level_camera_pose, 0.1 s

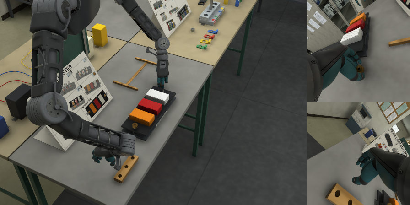R -211 1198 954, 1 97 24, -93 -8 35, 44, tips 15 17 124, 24 77 125, 6 77 125, -10 40 66. L 33 1260 1552, 1 100 -1, -5 1 100, 33, tips 15 -22 125, 24 -70 125, 6 -69 125, -10 -40 66. Base. Camera 1280, 0 67 74, 100 0 0
R447800488501597524407492535044t500500500i500500500m500500500r500500500 L508815638501600499495501600033t500500500i500500500m500500500r500500500 B500500500

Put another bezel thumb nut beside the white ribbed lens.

Rr500500499 L508815638501600499495501600025t500495500i500504500m500505500
